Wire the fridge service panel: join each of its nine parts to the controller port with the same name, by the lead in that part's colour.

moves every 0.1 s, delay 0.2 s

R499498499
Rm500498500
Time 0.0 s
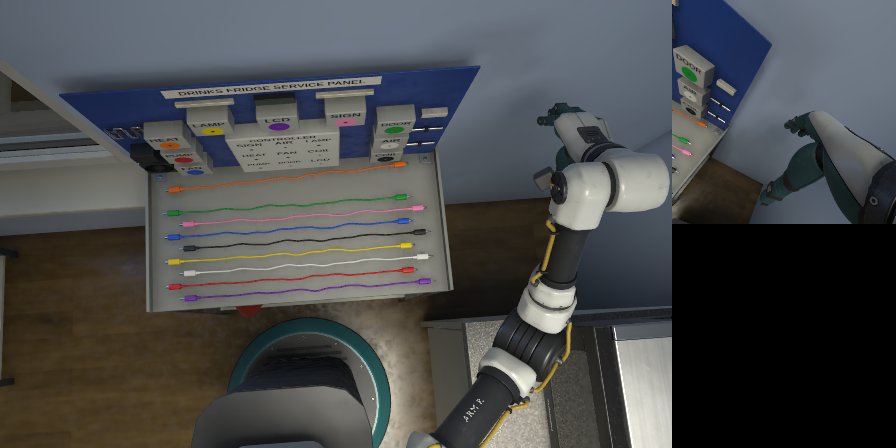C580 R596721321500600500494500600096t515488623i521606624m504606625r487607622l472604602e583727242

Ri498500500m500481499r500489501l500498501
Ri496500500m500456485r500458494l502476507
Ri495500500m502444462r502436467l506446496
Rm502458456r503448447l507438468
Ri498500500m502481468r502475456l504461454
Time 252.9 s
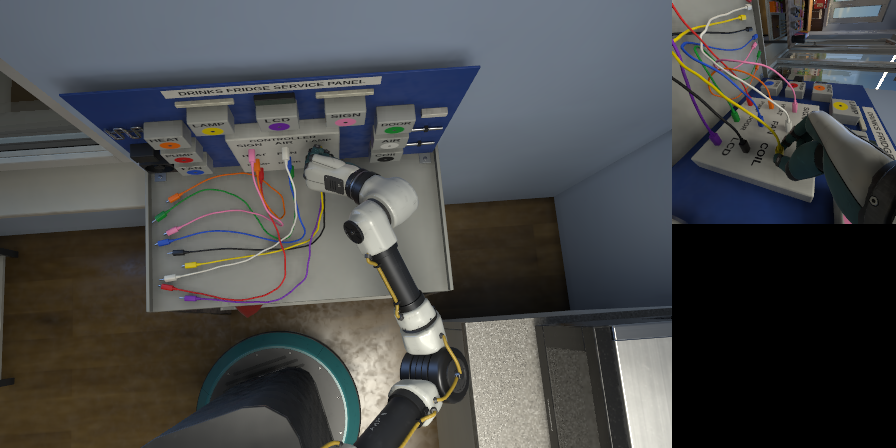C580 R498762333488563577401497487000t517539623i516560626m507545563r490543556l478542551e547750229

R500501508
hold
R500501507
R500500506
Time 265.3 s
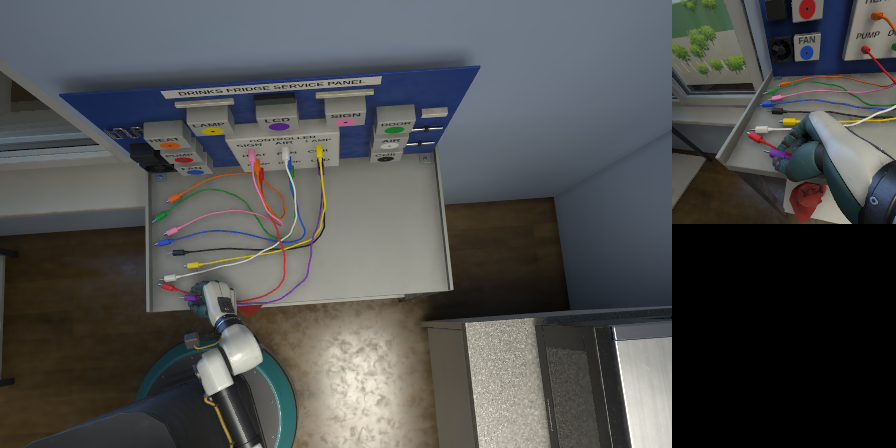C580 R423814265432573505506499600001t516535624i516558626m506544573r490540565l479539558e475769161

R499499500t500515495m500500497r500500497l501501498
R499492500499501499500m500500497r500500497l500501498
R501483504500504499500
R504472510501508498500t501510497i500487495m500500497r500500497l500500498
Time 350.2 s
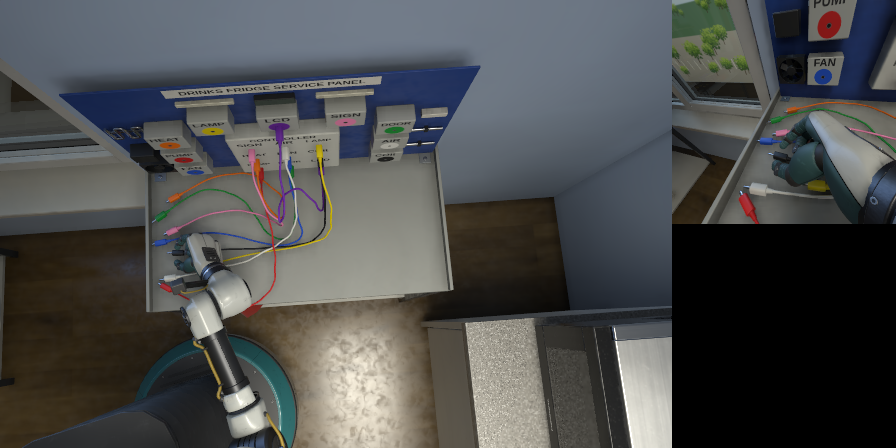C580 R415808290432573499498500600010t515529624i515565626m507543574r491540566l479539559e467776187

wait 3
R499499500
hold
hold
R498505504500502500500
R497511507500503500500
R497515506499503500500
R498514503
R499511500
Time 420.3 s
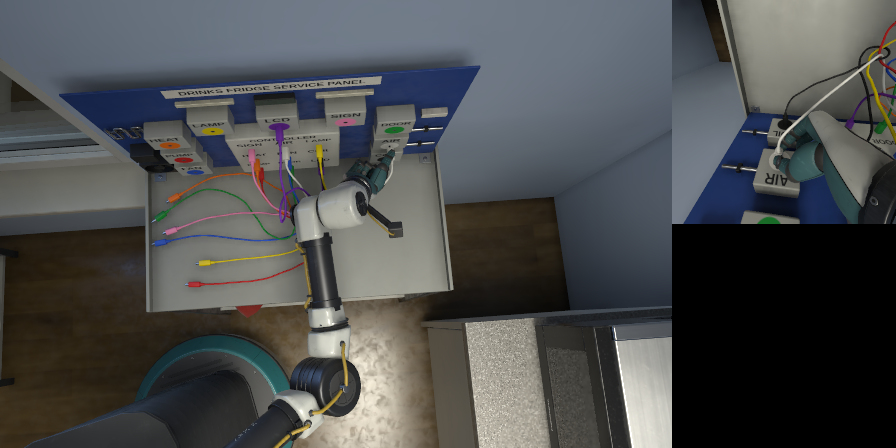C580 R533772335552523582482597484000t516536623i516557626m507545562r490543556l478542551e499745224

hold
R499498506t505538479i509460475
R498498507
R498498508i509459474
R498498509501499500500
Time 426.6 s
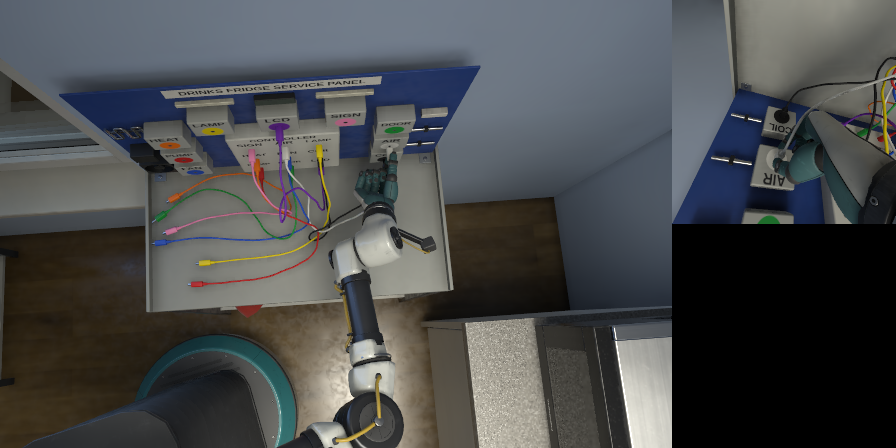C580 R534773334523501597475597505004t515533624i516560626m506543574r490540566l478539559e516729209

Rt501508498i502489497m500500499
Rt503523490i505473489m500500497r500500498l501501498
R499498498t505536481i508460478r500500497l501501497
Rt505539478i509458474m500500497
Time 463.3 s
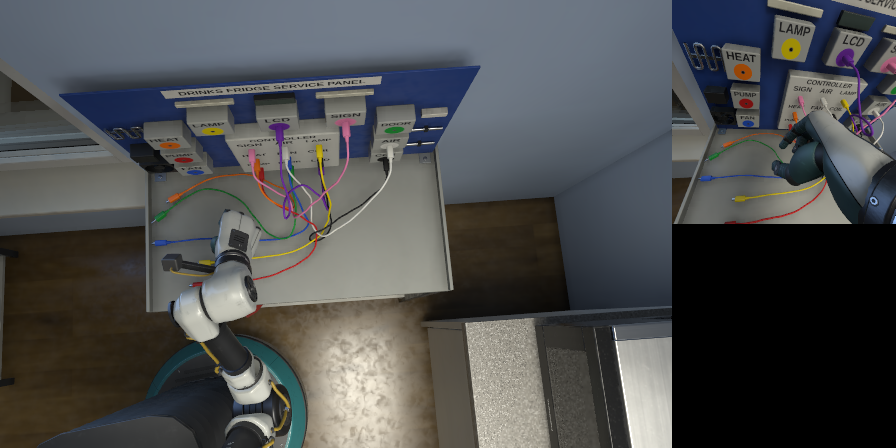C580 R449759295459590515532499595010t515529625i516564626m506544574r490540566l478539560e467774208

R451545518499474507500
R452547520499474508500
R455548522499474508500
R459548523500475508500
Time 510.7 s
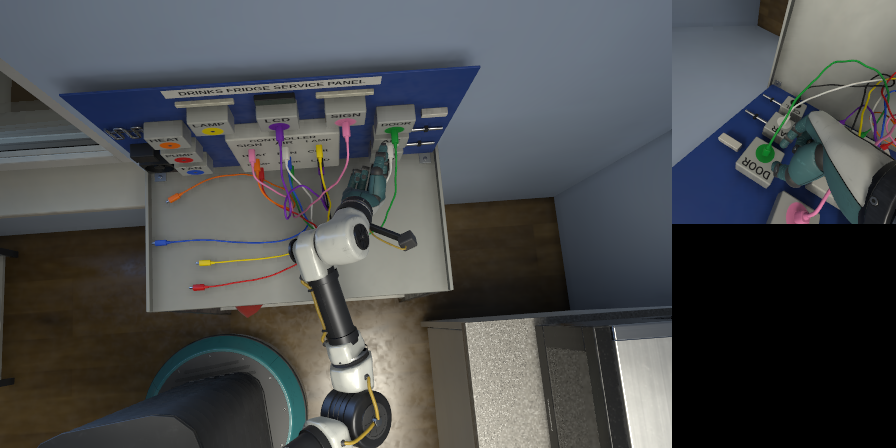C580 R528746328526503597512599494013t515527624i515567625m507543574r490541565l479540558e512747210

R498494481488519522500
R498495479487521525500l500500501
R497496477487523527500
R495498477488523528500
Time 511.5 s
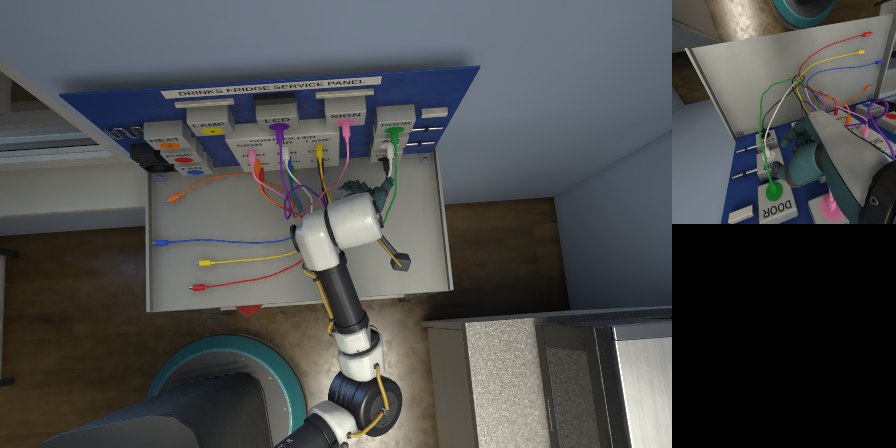C580 R526747311552556564442578478013t515527624i515567625m507543574r490540566l478539560e516736219

R464501473486525525500
R457503471485525525500
R451506471483525523500
R447510473482526522500
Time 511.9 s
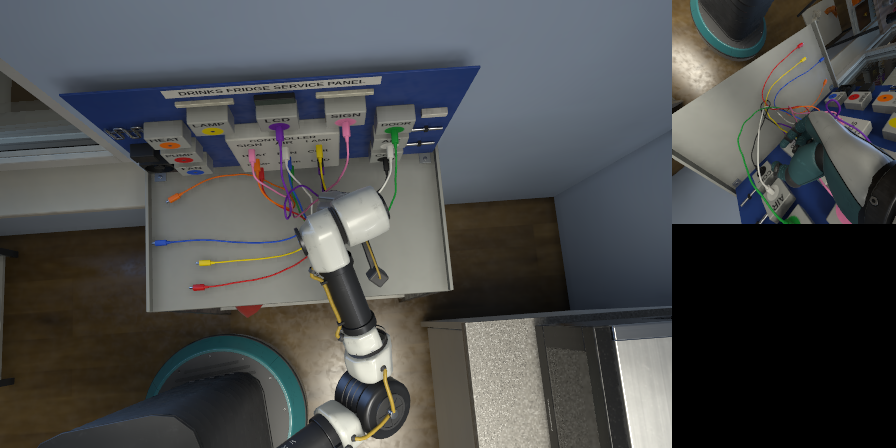C580 R516748302546580539416553489013t515527624i515567625m507543574r490540566l478539560e518731219

R443515478482527521500
R440520484483528521500
R437524494485528520500
R437527503487528520500
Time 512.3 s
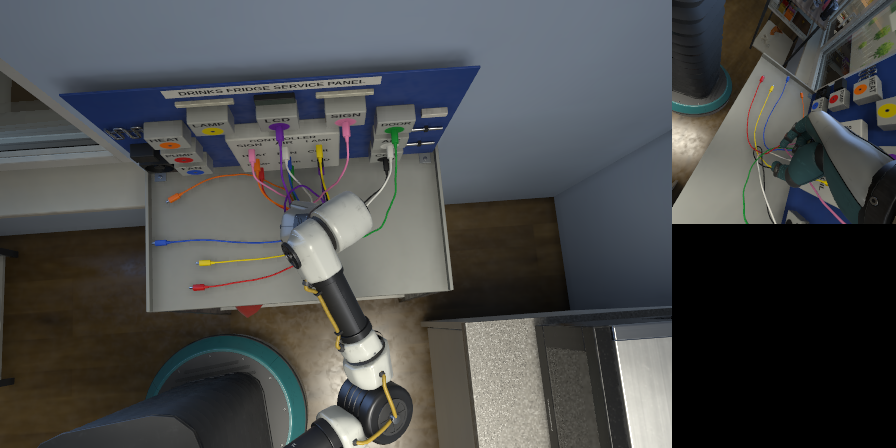C580 R495753290526596505404526512013t515527624i515567625m507543574r490540566l478539560e519731217

R439528512490528519500
R441529518492527518500
R442530522494527517500
R442531524495527517500
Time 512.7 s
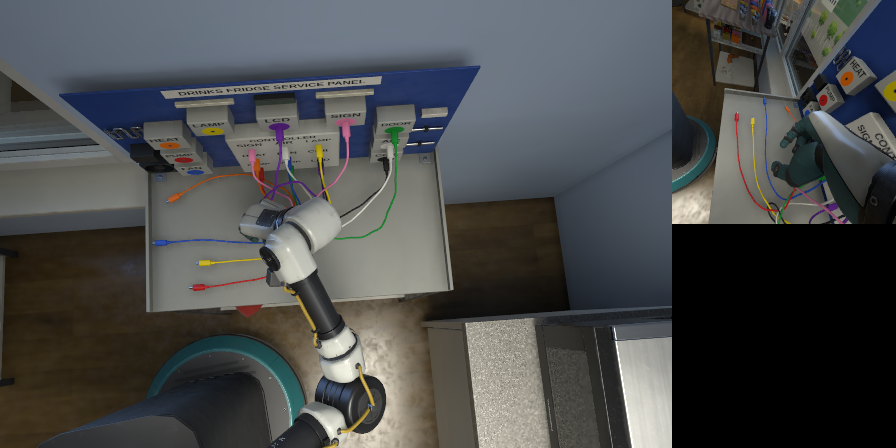C580 R467765290493598481413503549013t515527624i515567625m507543574r490540566l478539560e510745218

R444532526496527517500
R446533527496527516500
R447535527496528515500
R449537526496529514500
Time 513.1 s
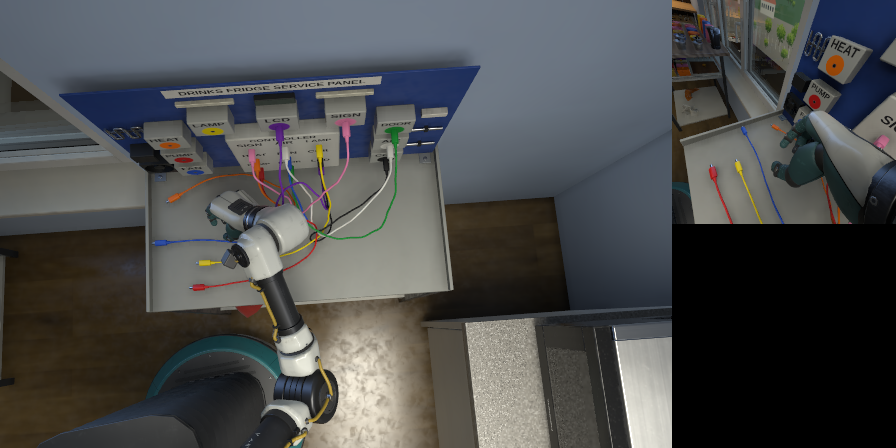C580 R443777300462591481438490577013t515527624i515567625m507543574r490540566l478539560e490761217

R451540526496530514500
R455542525496530513500
R464539522496528511500
R472535519497524509500
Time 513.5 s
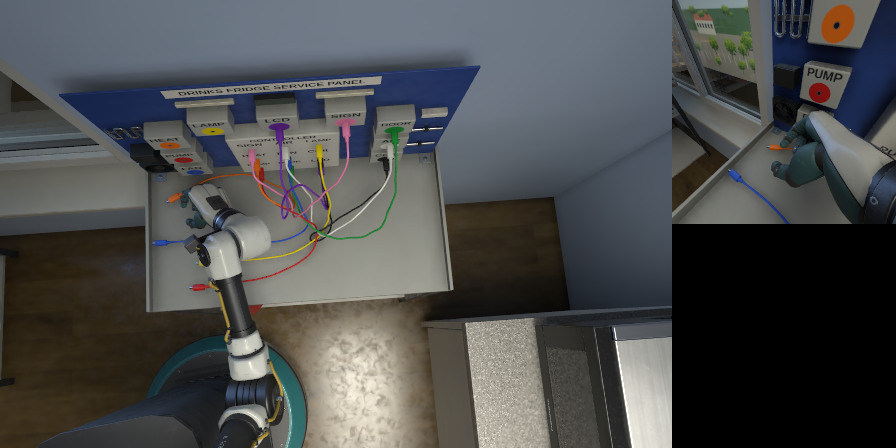C580 R422792312439579494475488596013t515527624i515567625m507543574r490540566l478539560e465772213

R483526514499518506500
R490518509500513504500
R495510504500508502500
R497504501
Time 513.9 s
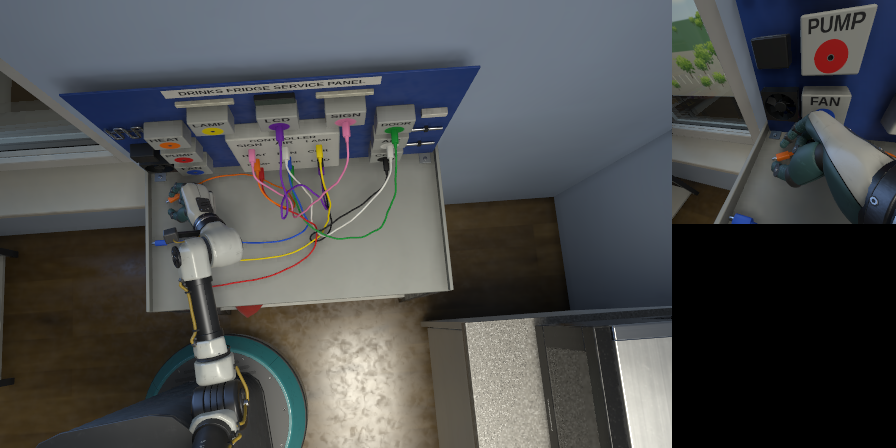C580 R411805319431571510505491599013t515527624i515567625m507543574r490540566l478539560e448775210

hold
R500499500
hold
hold
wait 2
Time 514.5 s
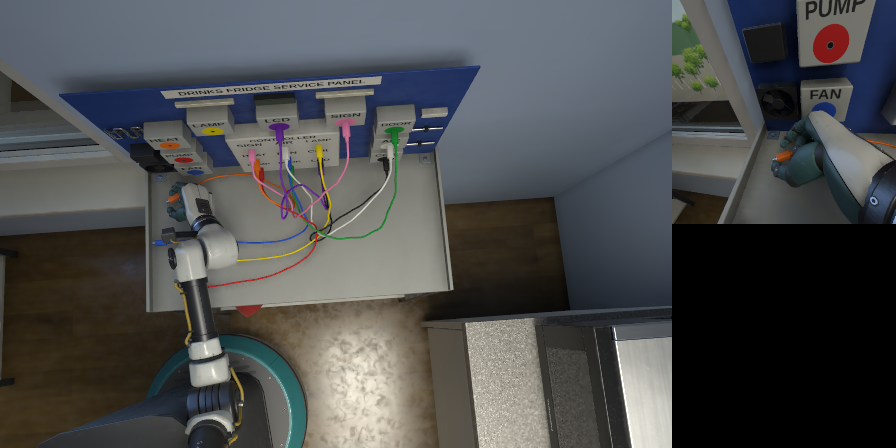C580 R411807321430571514510491599013t515527624i515567625m507543574r490540566l478539560e445775209

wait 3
R502498499500501500500
R505498499 B500501503
R510499499500502500500 B499503506
R515499500500502500500 B499505510
R520498500500503500500 B499507512
R524498501500503500500 B499508515
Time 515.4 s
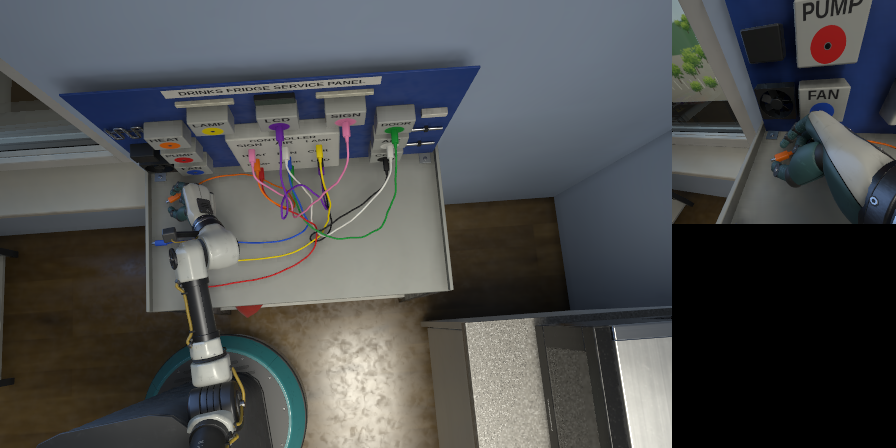C580 R411807321430570514511491599013t515527624i515567625m507543574r490540566l478539560e446775209

R528499501500504500500 B499509517
R533498502500504500500 B498510520
R536498502500505500500 B498512522
R537498501500505500500 B498512523
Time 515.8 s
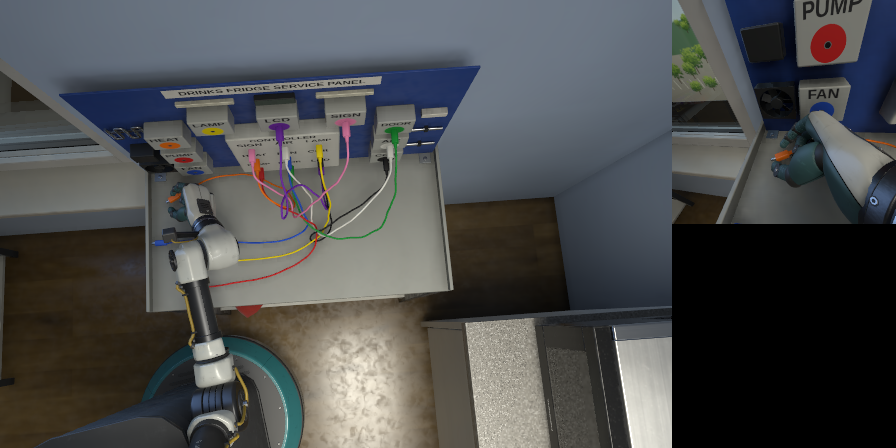C580 R411807320430570514511491599013t515527624i515567625m507543574r490540566l478539560e448775209

R537498501500505500500 B498512522
R538498502500505500500 B498512523
R538499502500505500500 B498512523
R537499502500505500500 B498511522
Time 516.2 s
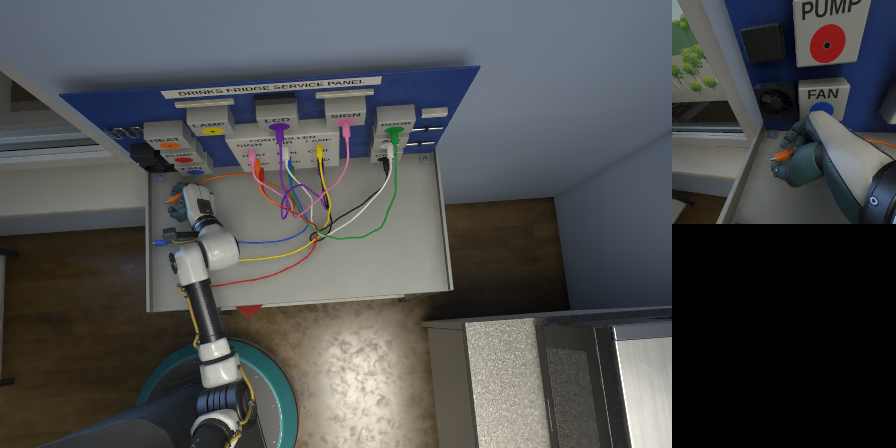C580 R411807320430570514511491599013t515527624i515567625m507543574r490540566l478539560e452775209

R535498502500505500500 B498511520
R532498501500504500500 B498510519
R527498501501504499500 B498509517
R523499500 B499507514
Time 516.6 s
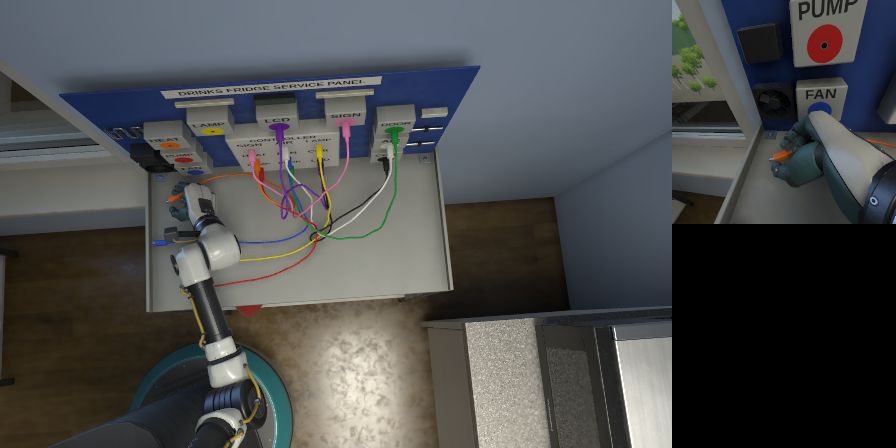C580 R412807321430570514511492599013t515527624i515567625m507543574r490540566l478539560e456773210

R518499500500502500500 B499506511
R514499501500502500500 B500504508
R508499500 B500503505
R503498500
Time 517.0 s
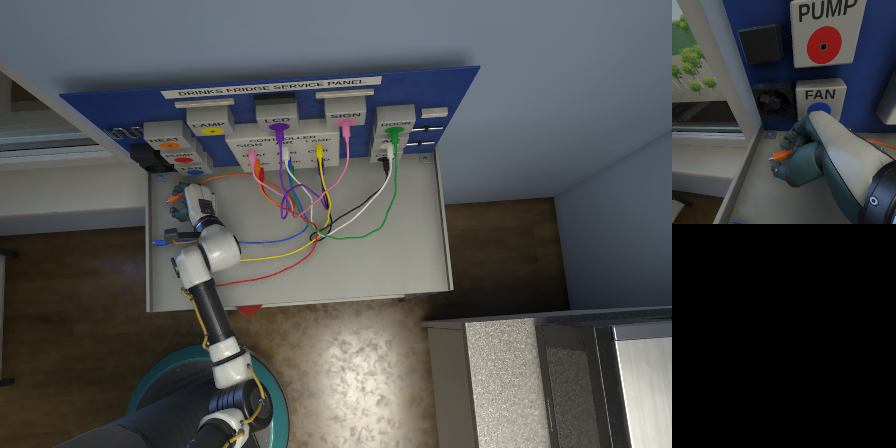C580 R412807320431571514511491599013t515527624i515567625m507543574r490540566l478539560e459771210

hold
R499498499
hold
hold
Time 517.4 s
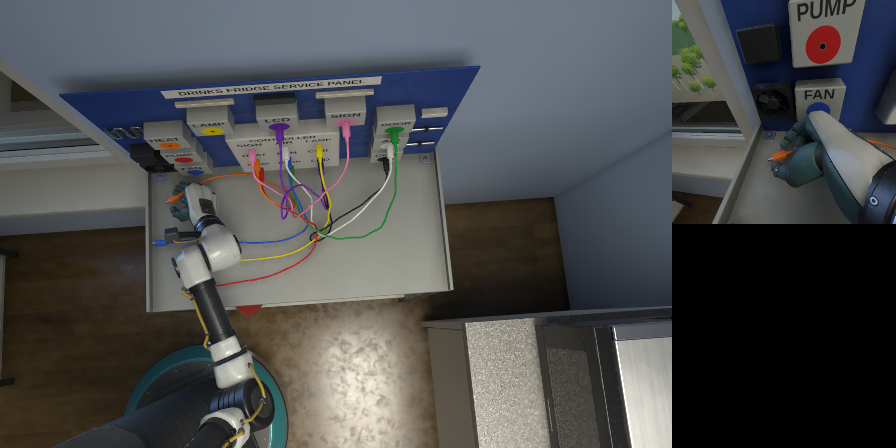C580 R412807321431571514511491599013t515527624i515567625m507543574r490540566l478539560e459771210

R499499500
R497501503500501500500
R495503505500502500500
R494506506500502500500
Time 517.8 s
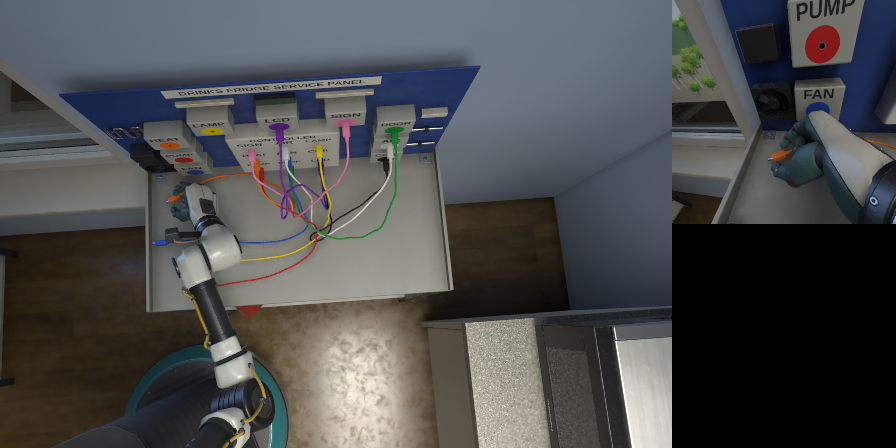C580 R413807321431571514511491599013t515527624i515567625m507543574r490540566l478539560e459771210

R495507506
R496506506
R498506504
R499507501
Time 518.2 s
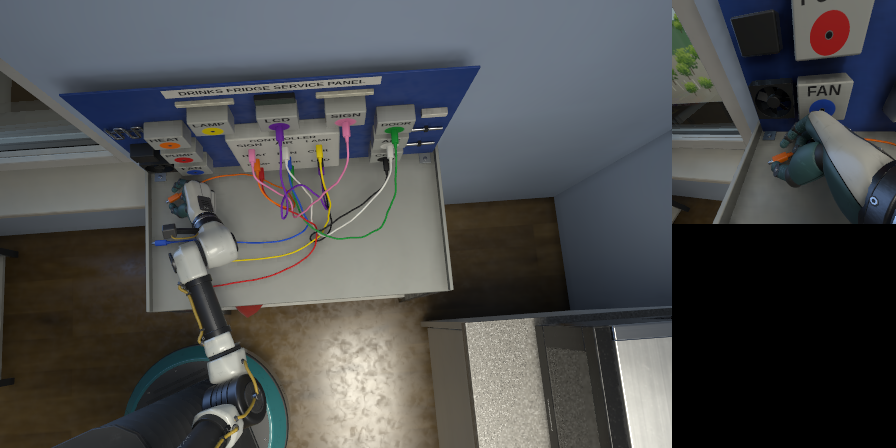C580 R411810324431570516513491599013t515527624i515567625m507543574r490540566l478539560e455771212

R499506500
R499504499
R499502498
R499501496499500500500
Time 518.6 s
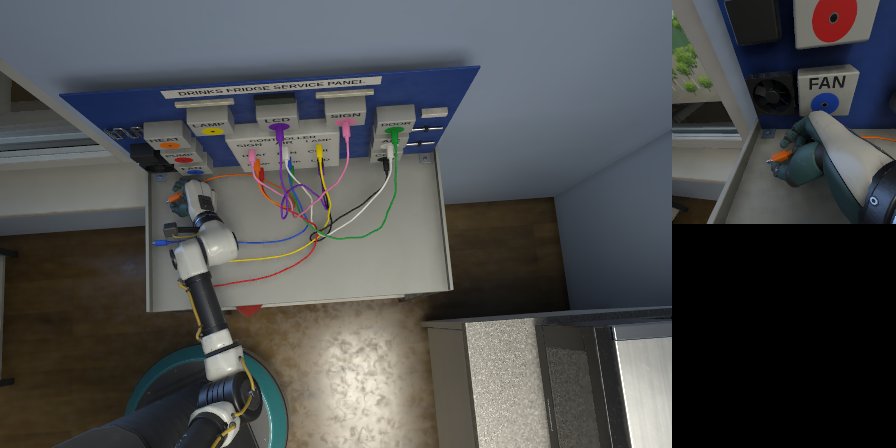C580 R410813325431570516513491599013t515527624i515567625m507543574r490540566l478539560e453772213

R499500494497500500500
R499500492496500499500
R499499492496500499500
R498499492497500499500
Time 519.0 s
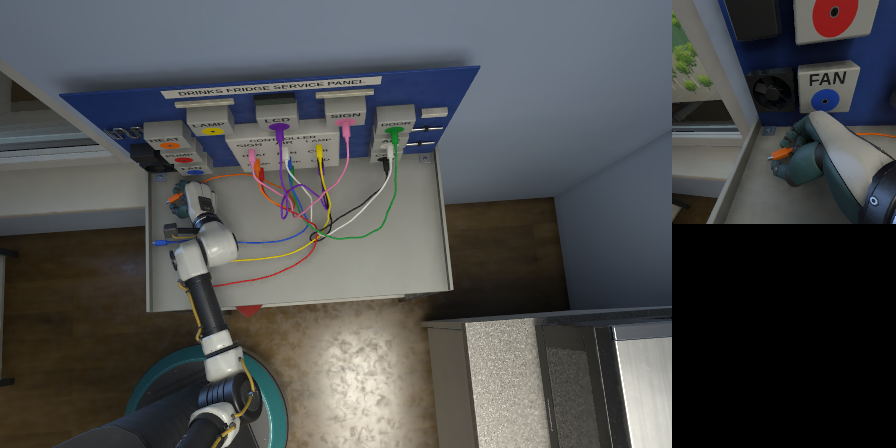C580 R410814323431571514513493599011t516529624i515567625m507543574r490540566l478539560e453772213

R498499494498500500500t498498501
R498499495498500500500
hold
hold
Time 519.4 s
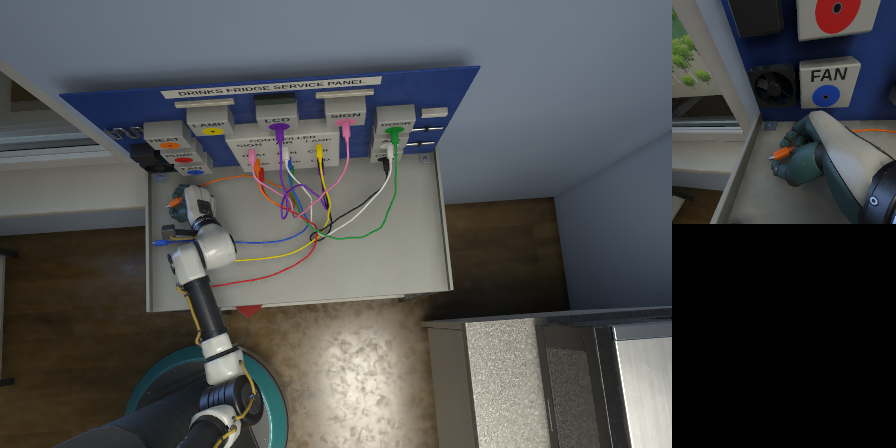C580 R410814321431572511513497599011t516528624i515567625m507543574r490540566l478539560e454772211

Rt498498500
hold
hold
R500500496500499500500t497497500
R501500493500497500500
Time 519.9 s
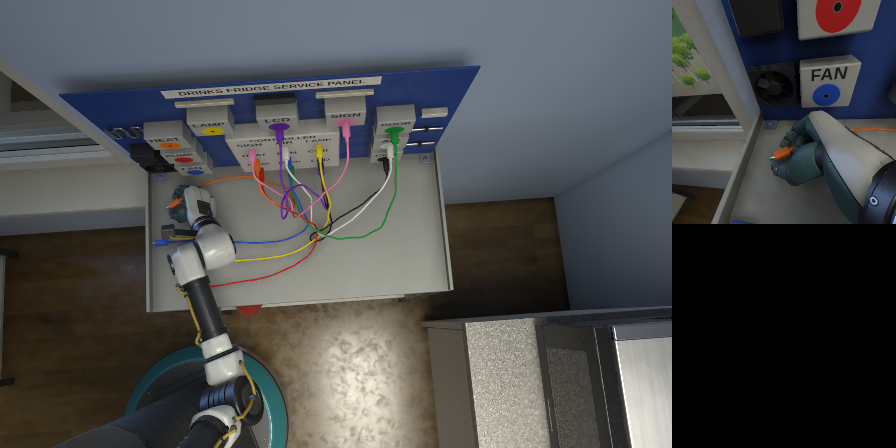C580 R410814320431572511513498599012t516528625i515567625m507543574r490540566l478539560e454772211

R502500490500492499500
R503500489500486499500
R503500491500484499500t496496501
R503500493500485499500
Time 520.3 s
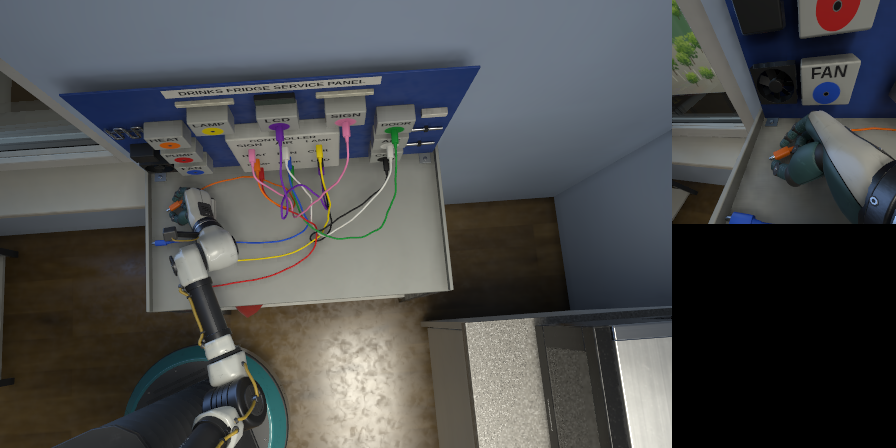C580 R410814318431572507509498600011t516529624i515567625m507543574r490540566l478539560e456772211

R503500494500485499500t495496501
R503500493499485499500
R502500494499486500500
R502499495500487500500t494495500
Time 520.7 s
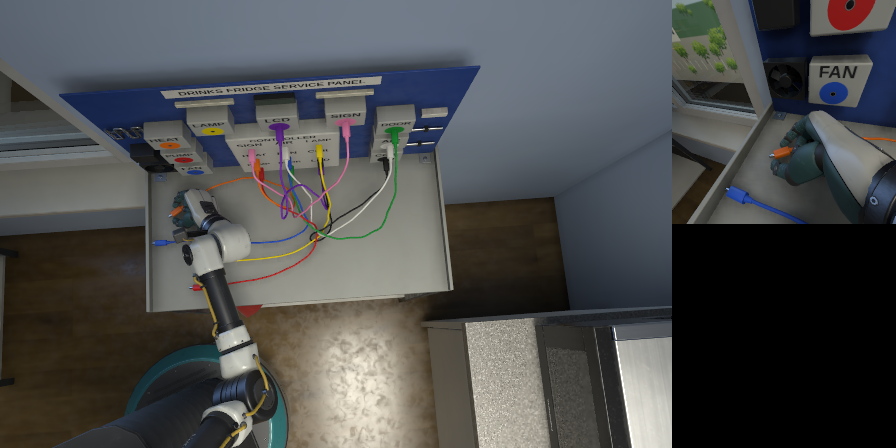C580 R412814315432573493488498599011t517529624i515567625m507543574r490540566l478539560e461768215

R502499495500487499500
R502500495500487499500t494495500
R501500496500489499500
R501500496500491500500
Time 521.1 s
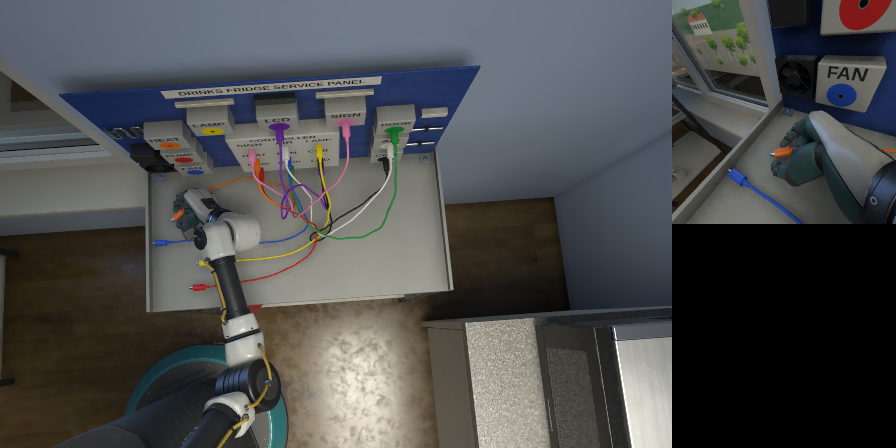C580 R413814313434573480471499596013t516527625i515567625m507543574r490540566l478539560e463765221

Rt494496500
hold
R500500499500499499500
hold
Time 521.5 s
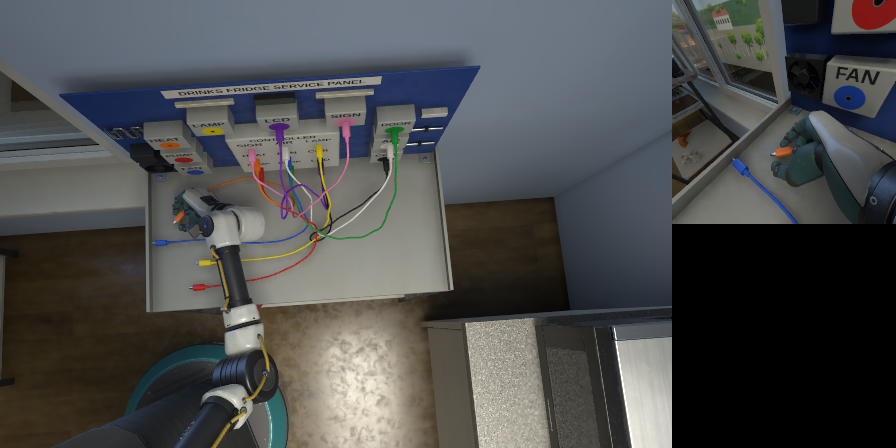C580 R413814311437573473459500591013t515527624i515567625m507543574r490540566l478539560e462763225

R500500499
hold
Rt495497500
Rt499503500i500496500
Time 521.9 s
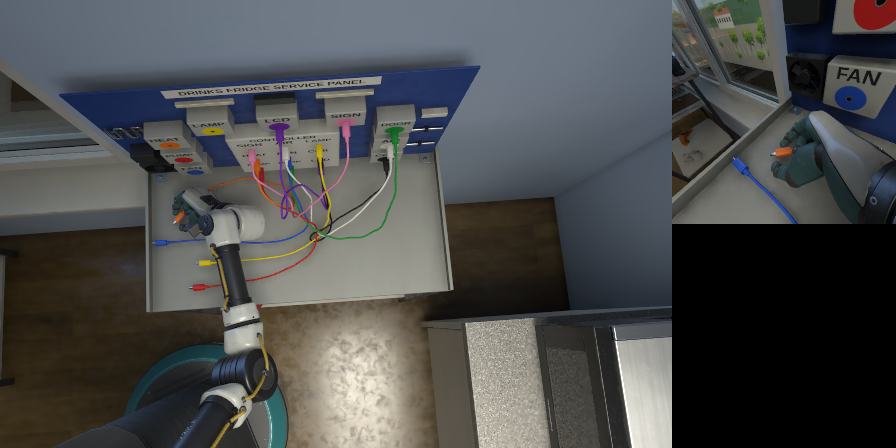C580 R413814311438573472459500591013t515527624i515567625m507543574r490540566l478539560e461763225

R500501501t500504500
R500501502t500504500i500495500
R499500502t499505500i500495500
Rt499504500i500496500
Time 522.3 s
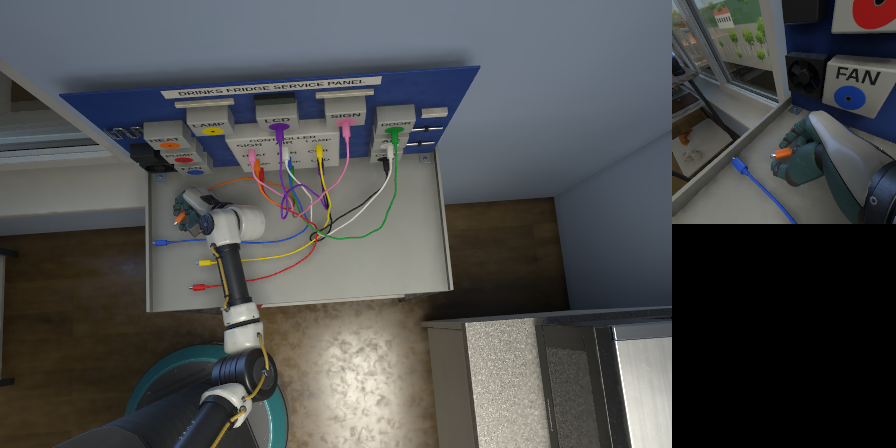C580 R413814312438573472459500591010t516528624i516563625m507543574r490540566l478539560e461762225

Rt498504500i500495500
R500500498500503500500t499505500i501494500
R501500495500507500500t499506500i500497500
R502500491500513499500t499506498i501493498
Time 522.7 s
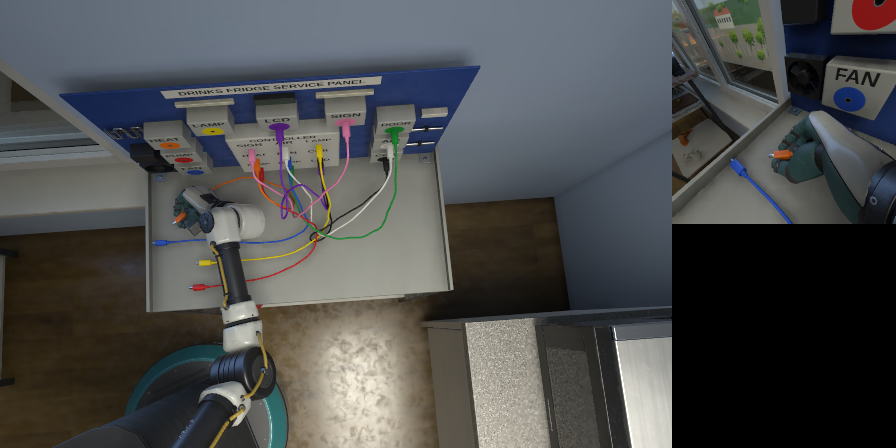C580 R413814312438573472459500591005t516532625i516560626m507543574r490540566l478539560e461762226

R503500487500517499500t500512497i502487496m500500498r500500498l501500498
R503500486500519500500t500515495i503482494m500500497r500500497
R502500487500518500500m500500497l501500497
R500500490501513501500m500500497r500500497
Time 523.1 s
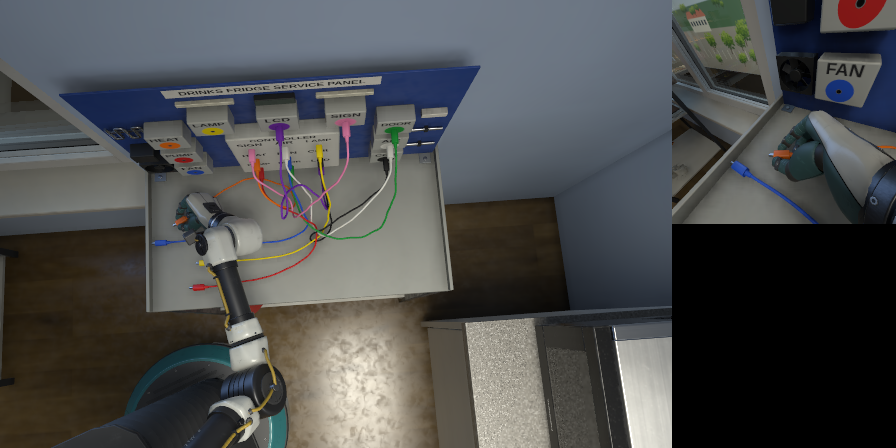C580 R414814310434573484476500597001t517535625i516558626m507543573r490540565l479539559e465765218

R499500494501508500500m500500497r500500497l501500497
R499500497500504500500
Rm500500497r500500497l500500498
Rm500500497l500500498
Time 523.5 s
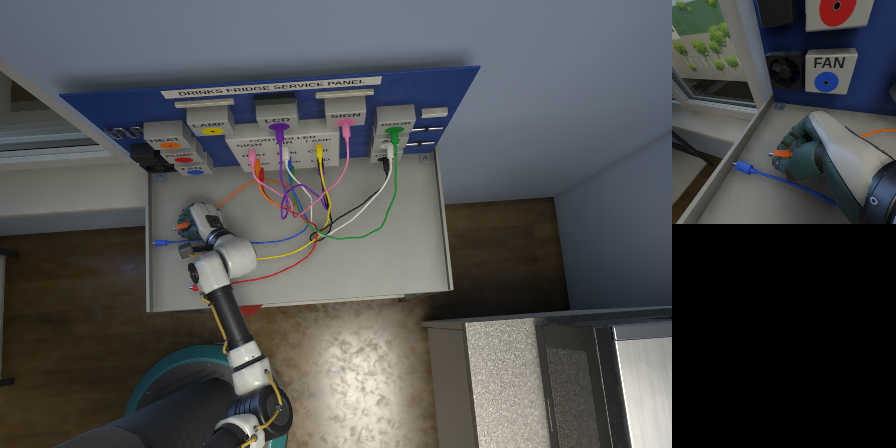C580 R415814307432573495492499600001t517535625i517558626m507543569r491540561l479539556e468768207

Rm500500497r500500497l500500498
hold
Rt499511497i501488496m500500498r500501499
R498501499t500504499i500496499m500500501r500500501
Rt500499500i500501500l500500501
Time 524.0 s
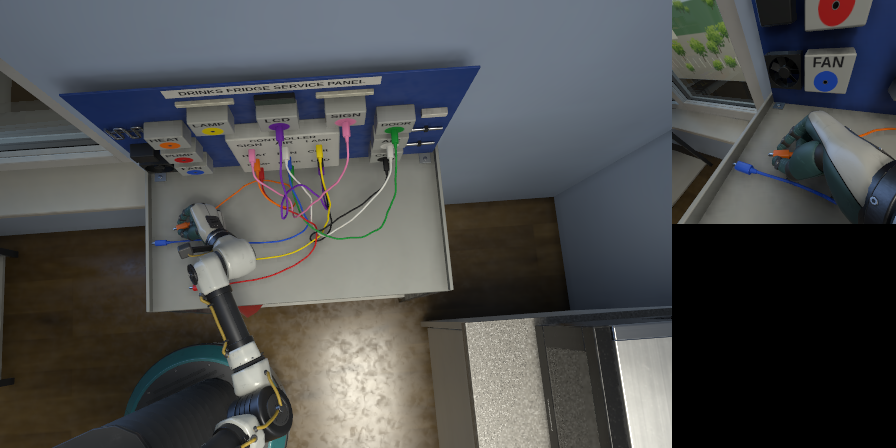C580 R415814307432573495492500600001t517535625i517558626m507543565r491540558l479540553e468768207

Rt500497500i500503500
R499501500500499500500t500495500i500505500
R499501501500495500500t498493499i498508499m500500504r500500502l500500503
R500501502500489500500t497493499i498508499m500500506l500500504
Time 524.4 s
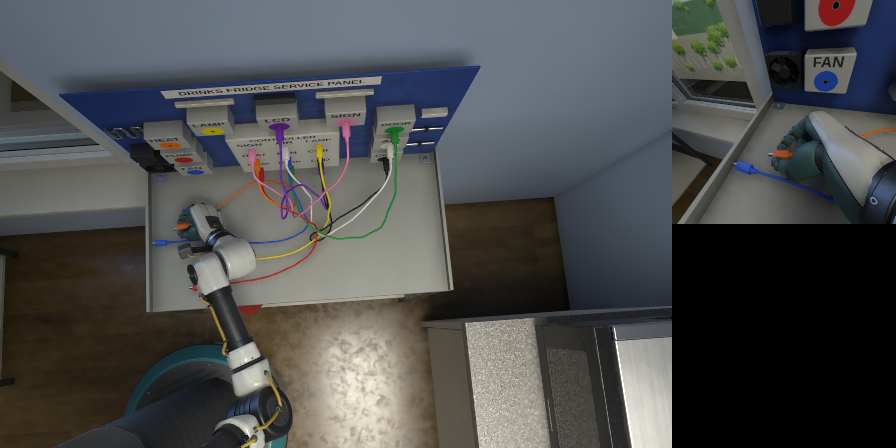C580 R415814307432573495492499600003t518533625i517559626m507543566r491540559l479539553e468768207

R501500503500484500500t496494499i497508499m500500506r499501505
R502500504500482500500t495495500i497507500m500500504l500500503
R501499504500484500500t497502500i499502500r499501504
R501499504500486499500t498509499i500495500m499500500r500500501
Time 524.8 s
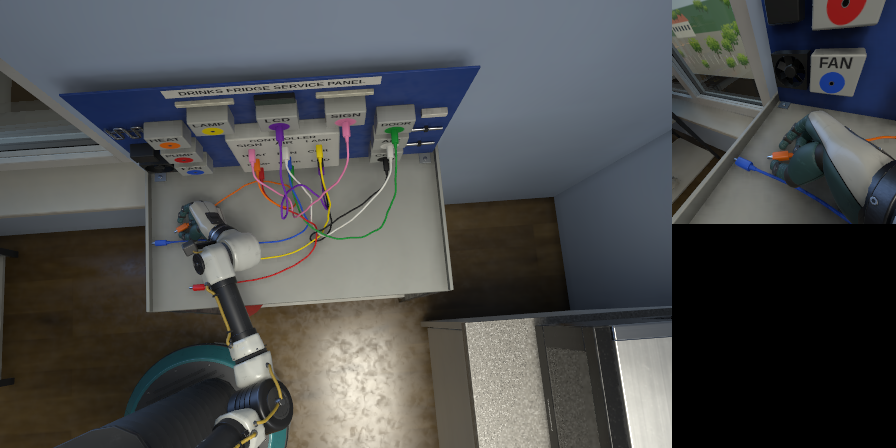C580 R415815307432573489483499598010t518528624i516563625m507543571r491540561l479539556e468766212

R500499502500491499500t499514497i501490498m500500497r500500497l501500497
R500499501500495500500t499513497i501489498r500500497l501501497
R499499499500498500500i501492498m500500497r500500497
Rm500500497r500500497l501501498
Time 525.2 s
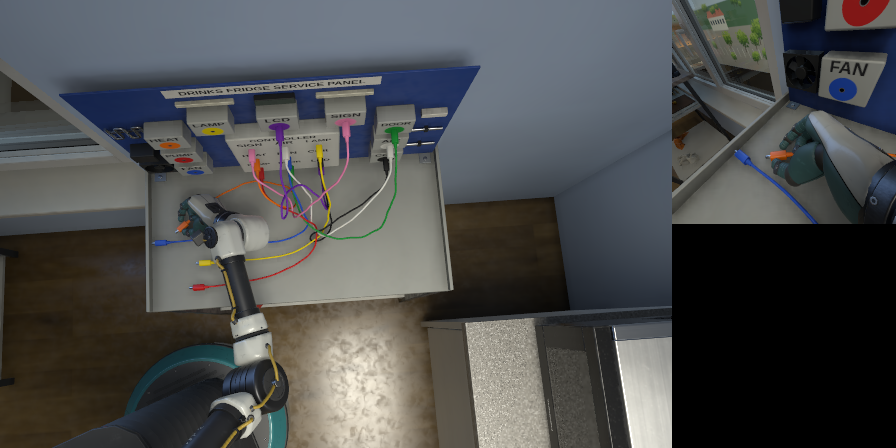C580 R416814308437573474462499592004t516533623i516561624m506543572r490540564l479539558e466763221

Rm500500497l500500498
Rt499504499i500496499m500500497r500500497l500500498
Rt499502500i500498500m500500497r500501497l500500498
R499498500t499501500m500500499r500501499
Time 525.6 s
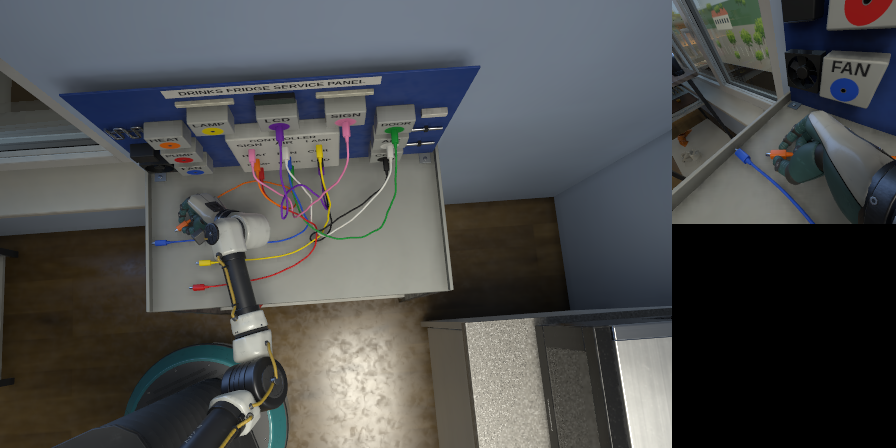C580 R416815308437573473460499592001t516535623i516560624m507543568r490540560l479540555e466763221

R499497500t499498501i500501501m500500502r500500502l500500502
R499496500t499495501i500504501m500500505r500499504l500499504
Rt499495501i499505501l500499503
R499497499
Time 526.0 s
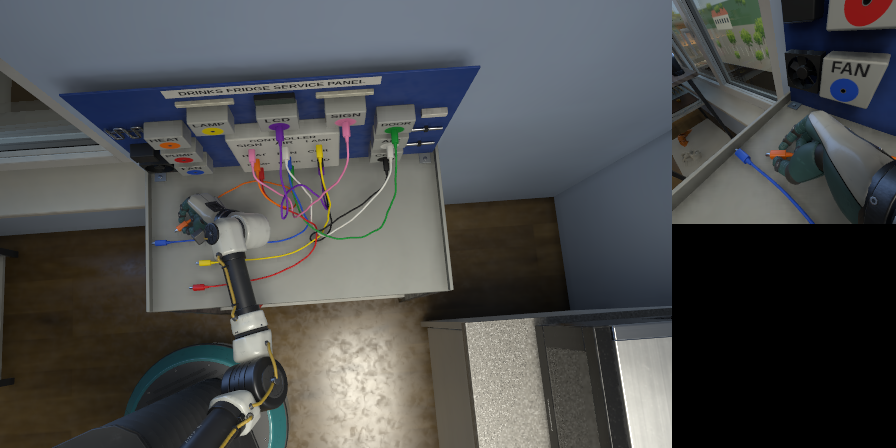C580 R416814308437573473460500592002t516534623i516560625m507543566r490541558l479540553e466763221

Rm500500502r500500502l500500502
R499498500500497500500m499500502r500500502
R499499501500492500500t500499500m499500502r500500502
R498499502500486500500m500500502r500500502l501500502
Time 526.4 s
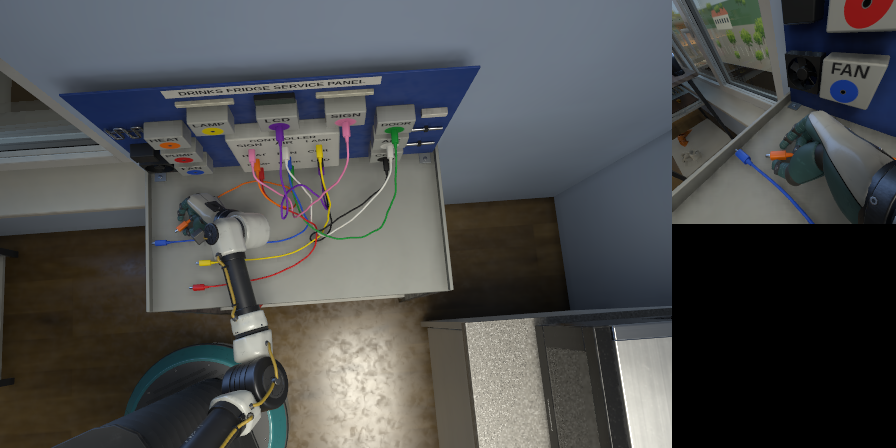C580 R416814308437573473460500592010t515529624i515565626m507543571r490540562l478539557e466763221

R498499502500483500500m500500502r500500502
R498499502500484499500
R498499501500487499500r500500501
R498498499500492500500t499500500
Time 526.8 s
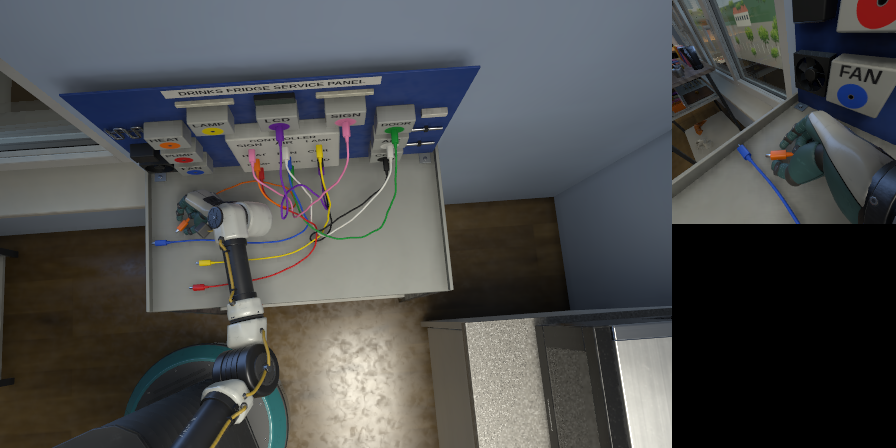C580 R416814309441573465449499586010t515529624i515565626m506543573r490540564l479539559e461760229

R499498498500496500500
hold
hold
hold
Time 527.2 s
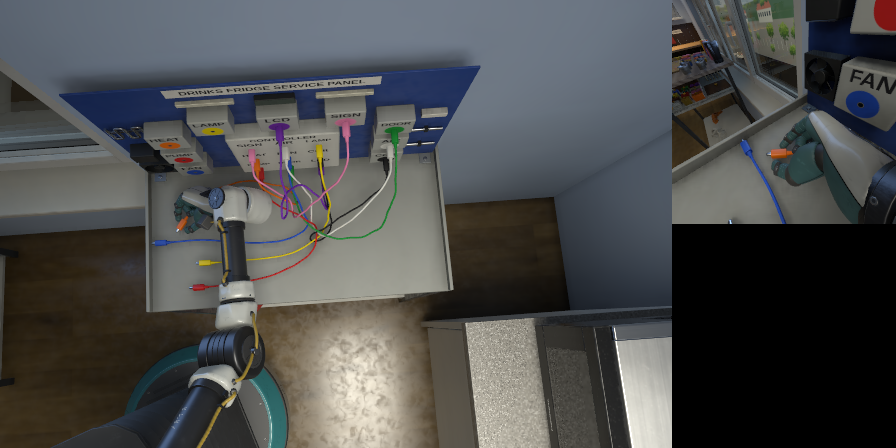C580 R416814309447573457436500577010t515529624i515565626m506543574r490540566l479539560e456757236

R500499499t500505500i501494500
R500500499
Ri501493500
Rt499505500i500493500
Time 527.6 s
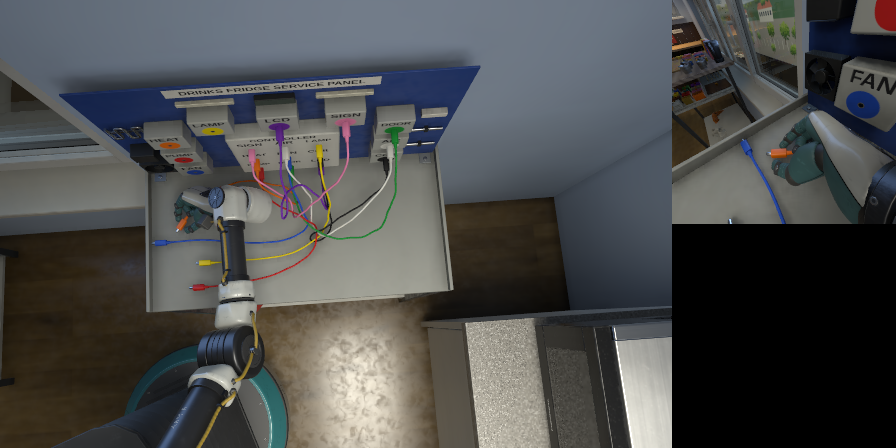C580 R416814309448573456436500576007t516531624i515563626m506543574r490540566l479539560e456756236

Ri500498500
Rt499505499i501493498
R499498497500501500500t500513496i502485495m500500498r500501498l500500498
R500495496500503500500t500518494i503479493m500500497r500500497
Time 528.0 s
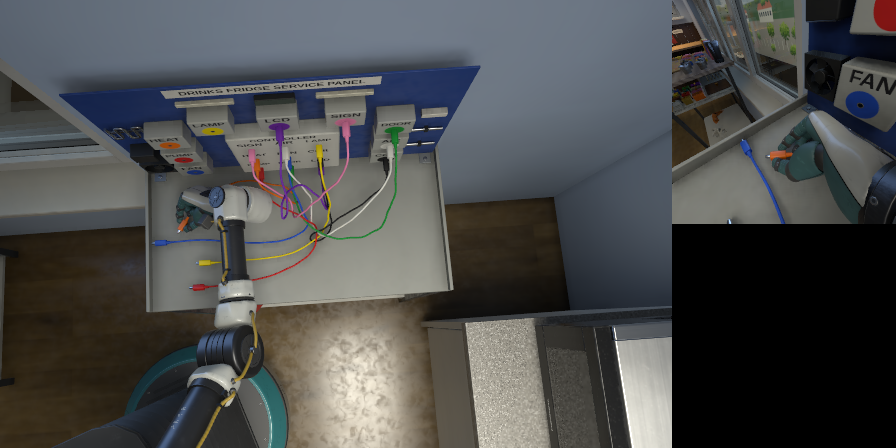C580 R416814309448573456436500577003t516533625i516559627m506543574r490540566l479539560e456756237

R500489494500507500500t501519494i504480493m500500497l501500497
R501483493500510499500t500514496i502486495m500500497r500500497
R501480492500513500500t500510497i501490496m500500497r500500497l501500498
R501479492500514500500i499490496m500500497l500500498
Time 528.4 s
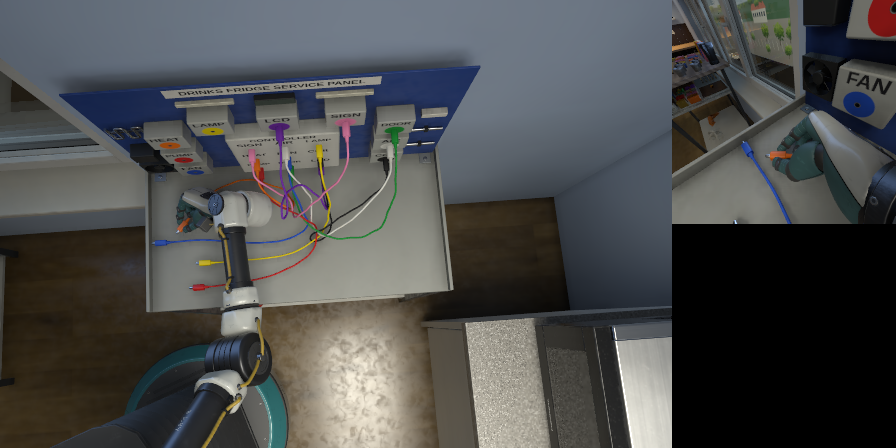C580 R416812308445573459440500580001t516534625i518557626m506543571r490540563l479539557e459758233

R500483494500511501500t501511497i502489497m500500497r500500497l500500498
R499488496500507501500t501511497m500500497l500500498
R499494498m500500497l500501498
R499497499500501500500t500510497i501489496r499501498
